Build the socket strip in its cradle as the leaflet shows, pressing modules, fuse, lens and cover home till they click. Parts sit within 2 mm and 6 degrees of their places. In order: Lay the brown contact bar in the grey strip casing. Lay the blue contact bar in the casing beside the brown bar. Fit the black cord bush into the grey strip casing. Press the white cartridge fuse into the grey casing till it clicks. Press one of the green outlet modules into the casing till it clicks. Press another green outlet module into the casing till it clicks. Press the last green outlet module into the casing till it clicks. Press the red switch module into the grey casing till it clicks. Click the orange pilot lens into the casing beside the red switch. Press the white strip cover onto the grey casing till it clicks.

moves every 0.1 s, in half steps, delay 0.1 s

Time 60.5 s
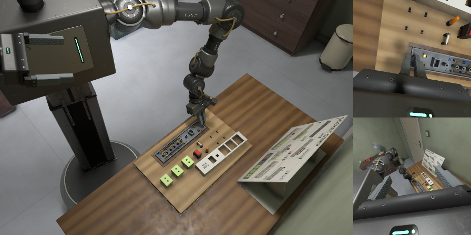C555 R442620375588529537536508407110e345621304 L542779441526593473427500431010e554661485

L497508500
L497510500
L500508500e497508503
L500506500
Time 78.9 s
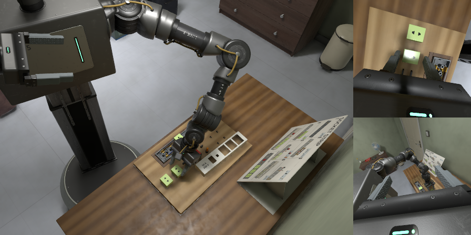C555 R442620375588529537536508407110e345621304 L511777379472593474431500572058e555671437

L500530500
L501522501
L500510500
hold
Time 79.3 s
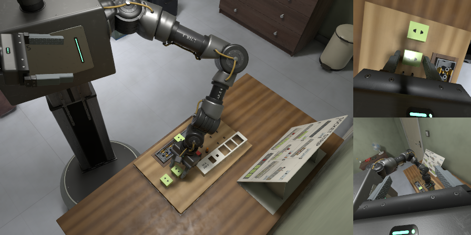C555 R442620375588529537536508407110e345621304 L511782379472593474431499572058e554674436

hold
L500500500501500499460
L500500500501500499460
L500500500500500500460
L500500500500500500460
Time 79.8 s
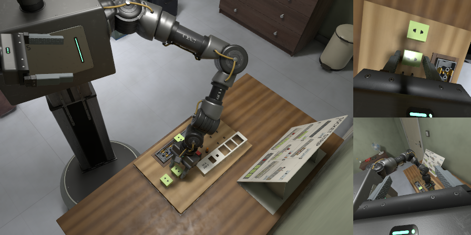C555 R442620375588529537536508407110e345621304 L511782379473593475431500572044e554674436

L500500500500500500490
L500500500500500500490
L500492500500500500490
L500476500
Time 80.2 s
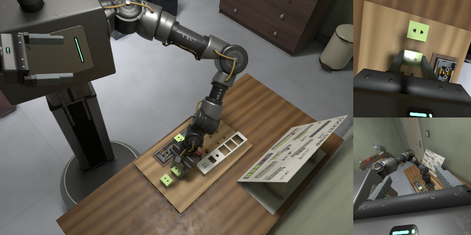C555 R442620375588529537536508407110e345621304 L511781379473593475431499572043e554674436

L498468511
L493470531
L489478560
L483484584
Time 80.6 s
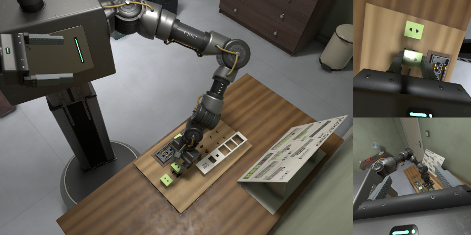C555 R442620375588529537536508407110e345621304 L510776385473593475431500572043e556670442

L482490597
L482494600
L483498587
L486502566
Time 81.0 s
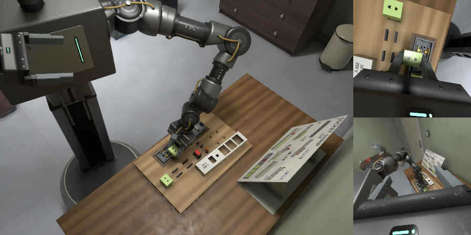C555 R442620375588529537536508407110e345621304 L507774404473593475431500572043e557669457

L492504539
L497504519
hold
hold
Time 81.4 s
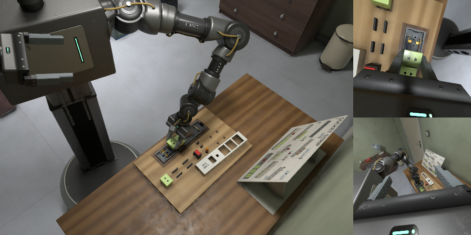C555 R442620375588529537536508407110e345621304 L506775409473593475431500572043e557669461

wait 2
L500502500
L501506499
L501510499
L500510500
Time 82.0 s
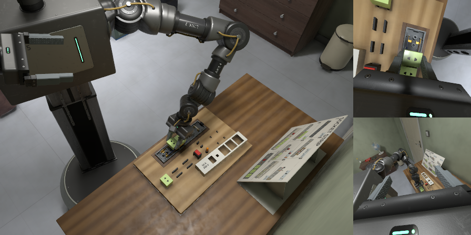C555 R442620375588529537536508407110e345621304 L506776409473593475431500572043e557669461

L499510501
L499510501e500502492
L500510500
L500512500
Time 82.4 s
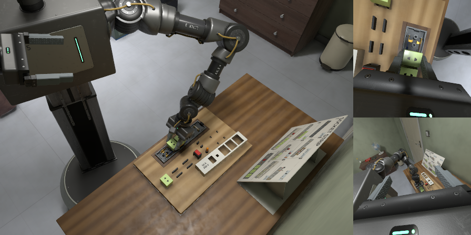C555 R442620375588529537536508407110e345621304 L506777409473593474431500572043e557670460

L500514500
L500516500
L500518500
L500518500
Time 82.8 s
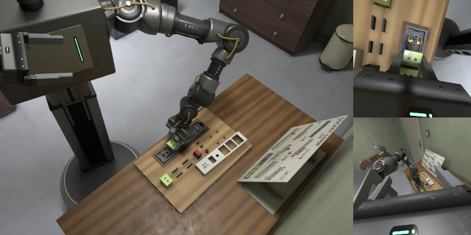C555 R442620375588529537536508407110e345621304 L506779409473593474431500572043e557671459

L500514500
L500512500
L500508500
L500504500
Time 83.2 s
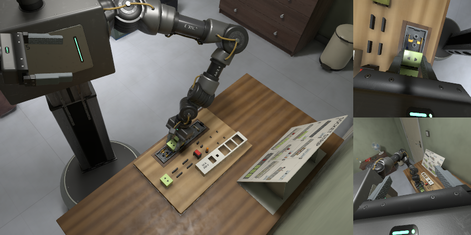C555 R442620375588529537536508407110e345621304 L506779409473593474431500572043e557671459

hold
hold
hold
L500500500
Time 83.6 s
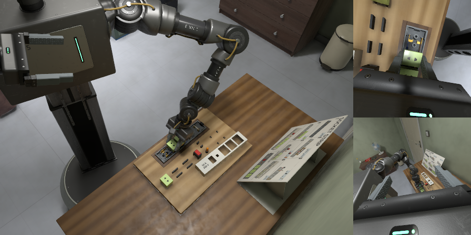C555 R442620375588529537536508407110e345621304 L506779409473593474431500572043e557671459

hold
hold
hold
L500500500500500500511
hold
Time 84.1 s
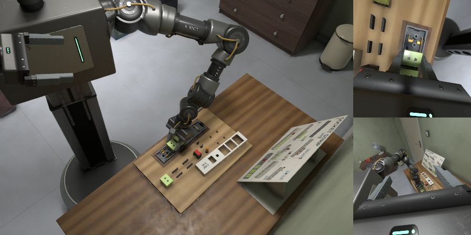C555 R442620375588529537536508407110e345621304 L506779409473593475431500572043e557671459

hold
hold
hold
L500488500
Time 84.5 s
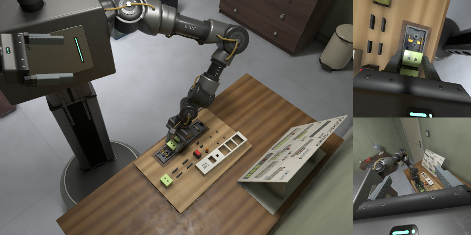C555 R442620375588529537536508407110e345621304 L506779409473593475431499572054e557671459

L499472499500500500504
L498464482
L492466458
L489478428
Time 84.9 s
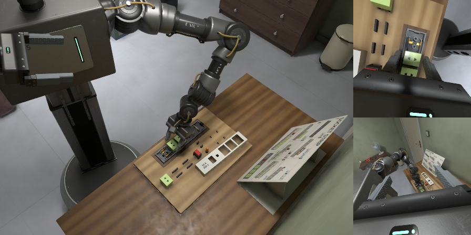C555 R442620375588529537536508407110e345621304 L505773405473593474431500572058e557668458

L486494409
L485504395
L485508395
L485510400e481514405
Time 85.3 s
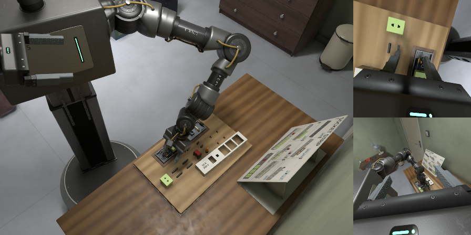C555 R442620375588529537536508407110e345621304 L503773386473593475431499572058e556671441

L486512406e477512409
L489512423
L490512445
L496510469
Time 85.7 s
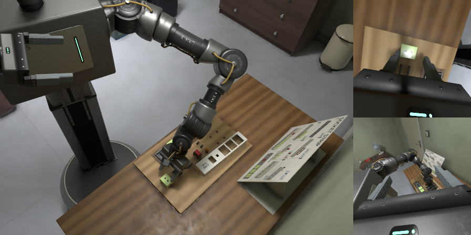C555 R442620375588529537536508407110e345621304 L500775370473593475431499572058e551674427

hold
hold
hold
hold
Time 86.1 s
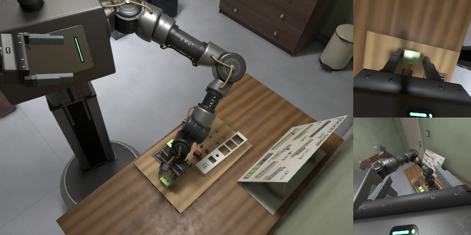C555 R442620375588529537536508407110e345621304 L500776368473593475431499572058e551674425

L500514500
L500528500
L500532500
L500522500
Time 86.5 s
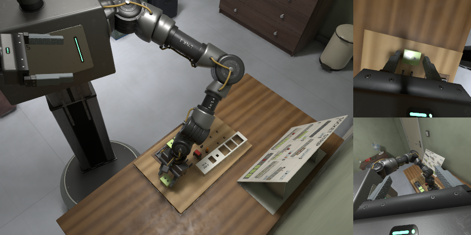C555 R442620375588529537536508407110e345621304 L500780368473593475431499572058e550677425

L500512500
hold
hold
L500498500500500500460
L500500500500500500460
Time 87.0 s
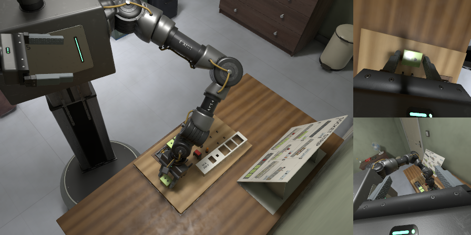C555 R442620375588529537536508407110e345621304 L500782368473593475431499572058e549678424

L500500500500500500460
L500500500500500500460
L500498500500500500490
L500500500500500500490
L500496500500500500490
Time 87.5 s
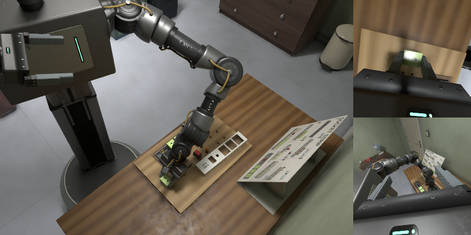C555 R442620375588529537536508407110e345621304 L500782368473593475431499572043e549678424

L500482500
L502466504
L500464524
L495472550
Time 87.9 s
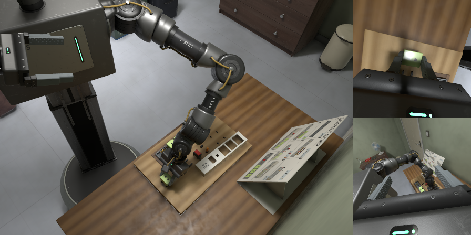C555 R442620375588529537536508407110e345621304 L500777370473593475431499572043e551675427

L493482580
L492490601
L493496609e520490583
L494500605
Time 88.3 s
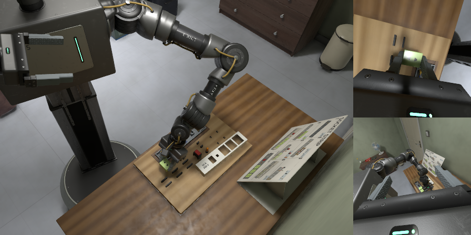C555 R442620375588529537536508407110e345621304 L499774388473593475431500572043e555673441

L493502585
L494504560
L497506533
hold
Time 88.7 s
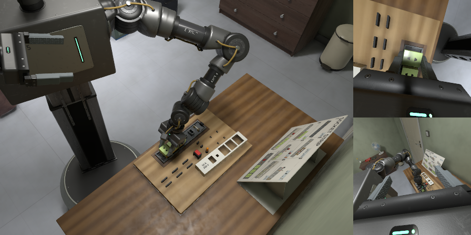C555 R442620375588529537536508407110e345621304 L498775401473593475431499572043e556672451

hold
hold
hold
hold
L499504499
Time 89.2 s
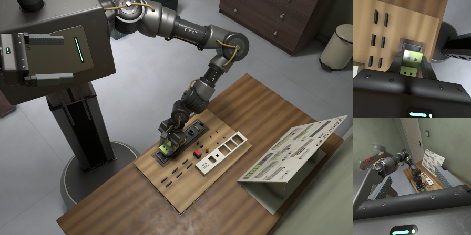C555 R442620375588529537536508407110e345621304 L498775401473593475431499572043e556672451

L500508497
L500510497
L500510500
L499510501
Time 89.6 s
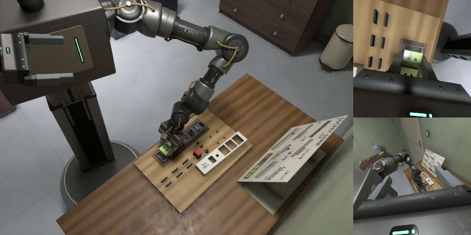C555 R442620375588529537536508407110e345621304 L498777401472593475431499572043e556674451

L501510501
L501512501
L500514500
L500514500
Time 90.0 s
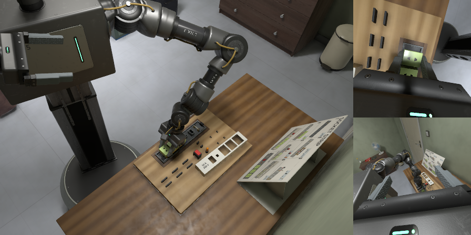C555 R442620375588529537536508407110e345621304 L498778401472593474431499572043e556674451

L500516500
L500518500
L500518500
hold
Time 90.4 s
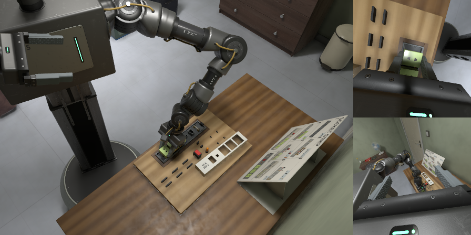C555 R442620375588529537536508407110e345621304 L498779401473593474431500572043e555675450

L500510500
L500504500
L500502500
hold
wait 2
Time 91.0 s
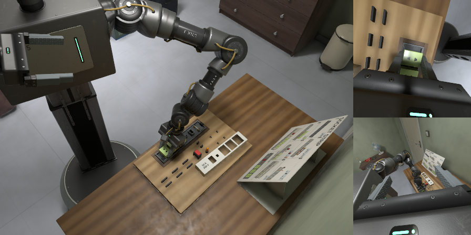C555 R442620375588529537536508407110e345621304 L498779401472593475431499572043e555675450

L500502500500500500511
hold
hold
hold
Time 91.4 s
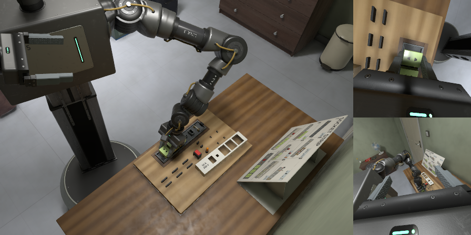C555 R442620375588529537536508407110e345621304 L498779401473593475431499572050e555675450

hold
hold
L500490500
L500474500
L506460500500496500500
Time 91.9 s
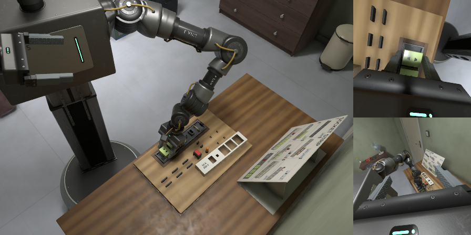C555 R442620375588529537536508407110e345621304 L498778401472593475431499572054e556674451

L511454499500492500500
L525464499500476500482
L544480496500456500500
L555494496500440500500e502486534
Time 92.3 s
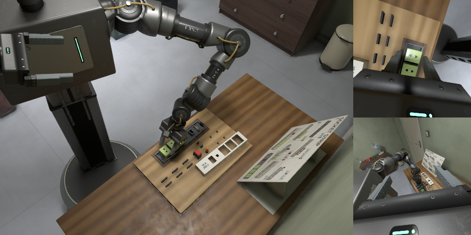C555 R442620375588529537536508407110e345621304 L502770401476593472423499564053e557669457

L554502497500434500500
L549504496499434499500
L547506499501434499500
L545506498501434499500
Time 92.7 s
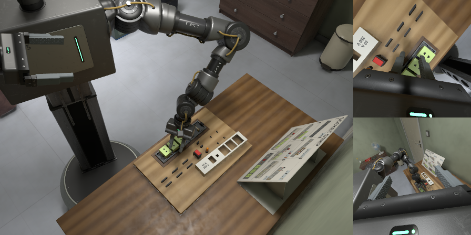C555 R442620375588529537536508407110e345621304 L512771400490593464403500525036e557669461

L545506498499434499500
L547506499499432499500
L547508502500432500500
L548508501500434500500e502502477
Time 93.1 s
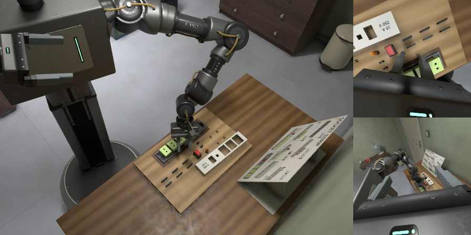C555 R442620375588529537536508407110e345621304 L521772400508593463402500479036e557670462

L550510502501434499500e503504473
L551510500501440499500e500506470
L547514502501450499500
L535512500500466500500
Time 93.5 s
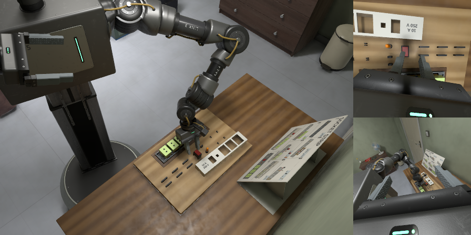C555 R442620375588529537536508407110e345621304 L531774400522593470420500440036e557671457

L518506501
hold
hold
hold
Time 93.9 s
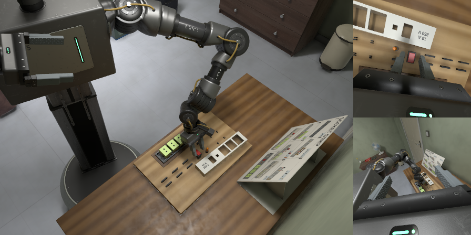C555 R442620375588529537536508407110e345621304 L535775400525593473427500432036e557671456

L499518501
L499534501
L499536501
L500524500
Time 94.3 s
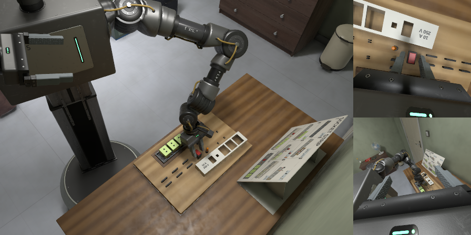C555 R442620375588529537536508407110e345621304 L535780400525593473427500432036e556674455

L499512501
hold
hold
L500500500500500500464
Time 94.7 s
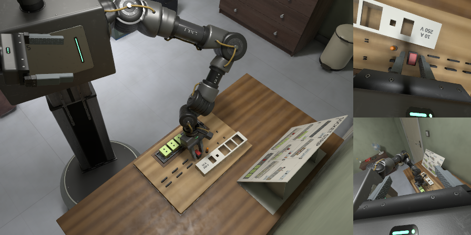C555 R442620375588529537536508407110e345621304 L534782400525593473427500432036e555675455

hold
L500500500
hold
hold
hold
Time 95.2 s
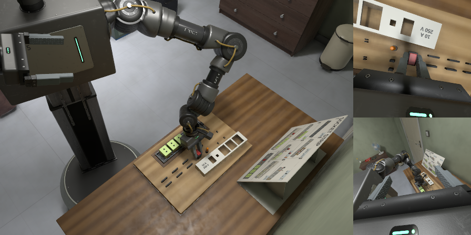C555 R442620375588529537536508407110e345621304 L534782400525593473427500432021e555675455

L500496500
L500484500
L500472503
L495470520
L489474542
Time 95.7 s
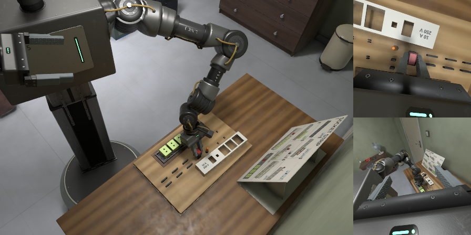C555 R442620375588529537536508407110e345621304 L534777401525593473427500432021e556673457

L485482570
L482488589
L481492596
L480494593
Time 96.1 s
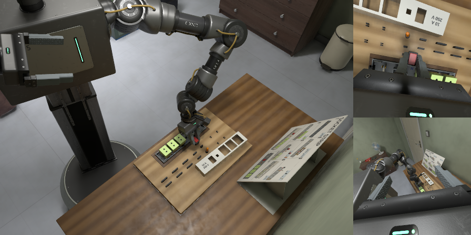C555 R442620375588529537536508407110e345621304 L531775417525593473427500432021e556669471

L485498573499498499500
L490504553
L496504526
L499502510
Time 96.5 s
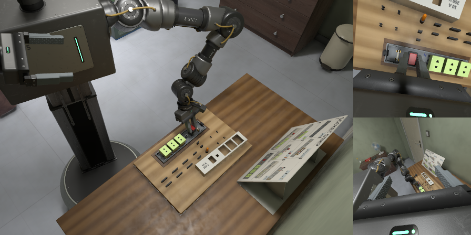C555 R442620375588529537536508407110e345621304 L529775429526593473427500431021e554668480

hold
hold
hold
L499502499e502500491
L499506499
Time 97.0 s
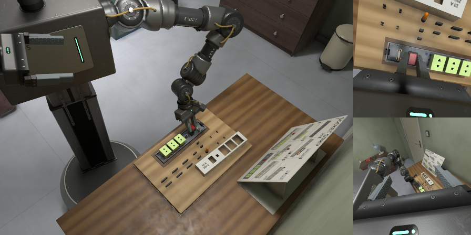C555 R442620375588529537536508407110e345621304 L529775429526593473427500431021e554668480

L499508499
L499510501
L499510501
L499510501
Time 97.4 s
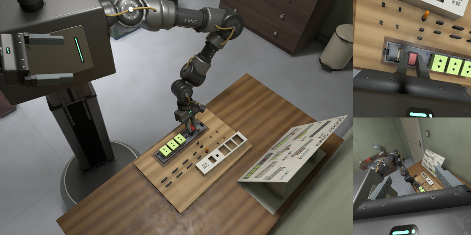C555 R442620375588529537536508407110e345621304 L529777429526593473427500431021e554669479

L500510500
L500512500
L500514500
L500516500
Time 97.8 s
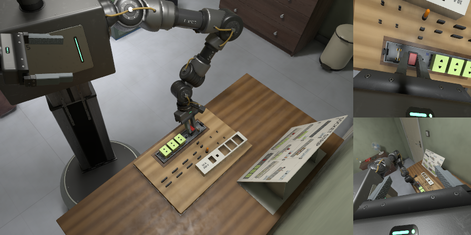C555 R442620375588529537536508407110e345621304 L528778429526592472427500431021e554670478

L500518500
L500520500
L500514500501500501500
L500516500
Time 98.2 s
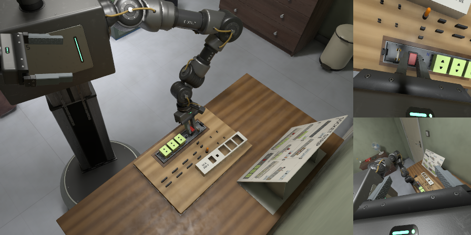C555 R442620375588529537536508407110e345621304 L528779429527592472428500431021e554671478

L500512500
L500508500
L500504500
hold
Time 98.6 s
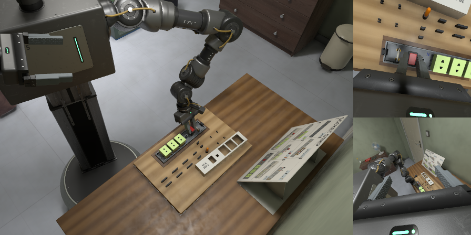C555 R442620375588529537536508407110e345621304 L528779429526593473428500431021e554671478

L500502500
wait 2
L500502500500500500510
L500502500500500500508
hold
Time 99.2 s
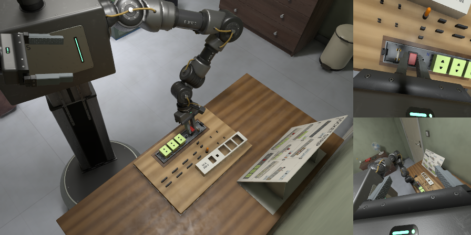C555 R442620375588529537536508407110e345621304 L528779429526593473428500431025e554671478

hold
hold
L500486500
L500470500
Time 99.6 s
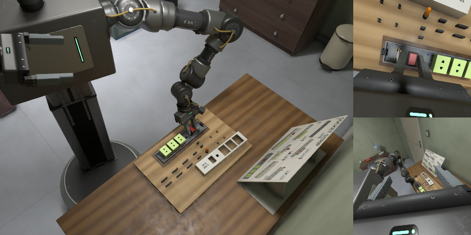C555 R442620375588529537536508407110e345621304 L529779429526593473428500431029e554670478

L500452500
L503444494
L515456478
L531476460500500500495
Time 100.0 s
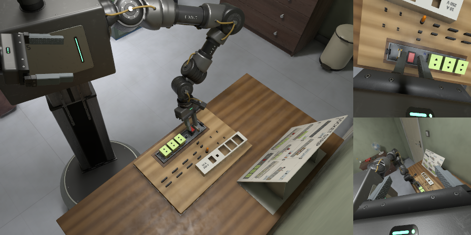C555 R442620375588529537536508407110e345621304 L529769427526593473427500431029e555664481

L545500441
L555516428
L557526425e511514434
L553528429
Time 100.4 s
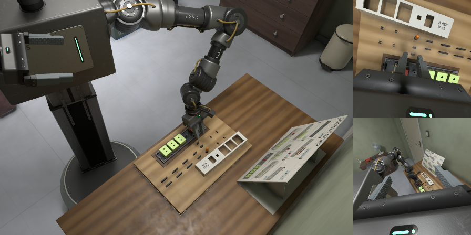C555 R442620375588529537536508407110e345621304 L539771414526593473428500431024e556665472

L540524444
L526520462
L515512481
L505506494
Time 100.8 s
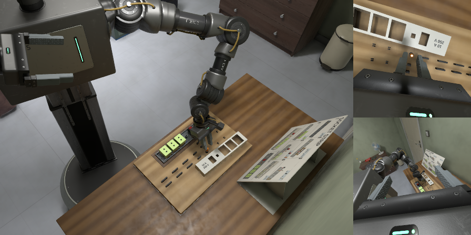C555 R442620375588529537536508407110e345621304 L546775406526593473428500431024e557667465

hold
hold
hold
L500516500
L500532500
